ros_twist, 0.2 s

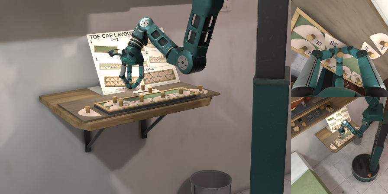R 440 -122 80, 12 -5 -99, -49 -87 -2, 9, tips 0 -12 152, 13 7 151, -10 6 152. Base. Camera -154 1396 459, 32 -91 -26, -95 -32 -3

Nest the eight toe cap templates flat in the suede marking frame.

twist: {linear: {x: -0.064, y: 0.029, z: -0.059}, angular: {x: 0.21, y: 0.38, z: -0.53}}
gripper: {position: 0.026}
thumb: {thumb_x: 0.000, thumb_y: 0.000, thumb_z: 0.000}
index: {index_x: 0.000, index_y: 0.000, index_z: 0.000}
middle: {middle_x: 0.000, middle_y: 0.000, middle_z: 0.000}
cmd_vel: {linear: {x: 0.000, y: 0.000}, angular: {z: 0.00}}
